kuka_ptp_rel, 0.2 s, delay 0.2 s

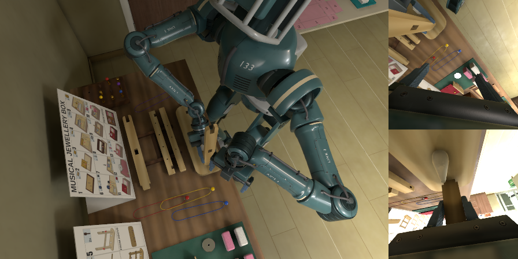R joints 94 5 -123 116 24 -33 79, 311 146 82, 17 69 -71, -97 25 0, 39. L joints 69 71 -51 135 91 -108 81, 335 283 243, 13 5 -99, -35 94 0, 110. Torso joints 365. Base. Camera 547 435 1097, -23 -38 -90, -84 54 -2

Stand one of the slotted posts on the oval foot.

R: PTP_REL {A1 -0.05, A2 0.04, A3 -0.04, A4 -0.04, A5 -0.07, A6 0.07, A7 0.01}
R: GRIP(29.6)
L: PTP_REL {A1 0.06, A2 -0.12, A3 -0.02, A4 -0.08, A5 0.01, A6 -0.10, A7 0.03}
